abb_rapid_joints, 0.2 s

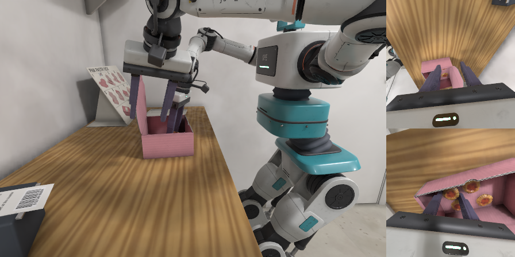R joints 110 2 -115 87 -82 70 -81, 489 15 25, 22 -8 -97, 31 95 0, 52. L joints 125 65 -116 93 121 -70 -56, 522 293 166, 27 -43 -86, 96 23 18, 62. Torso joints 276. Base. Camera 422 812 290, -2 -95 -30, -100 2 -1
T_ROB_R: MoveAbsJ [109.8,2.3,-114.7,87.1,-81.9,70.5,-81.0], vmax, fine, tool0;
T_ROB_R: g_MoveTo 52.4;
T_ROB_L: MoveAbsJ [125.0,65.1,-116.2,93.4,120.9,-69.7,-55.6], vmax, fine, tool0;
T_ROB_L: g_MoveTo 62.0;
Set_torso [276.2];
Set_base [0.0,0.0,0.0];

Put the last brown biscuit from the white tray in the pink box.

T_ROB_R: MoveAbsJ [109.2,2.4,-115.2,87.4,-82.9,69.6,-80.3], vmax, fine, tool0;
T_ROB_R: g_MoveTo 62.4;
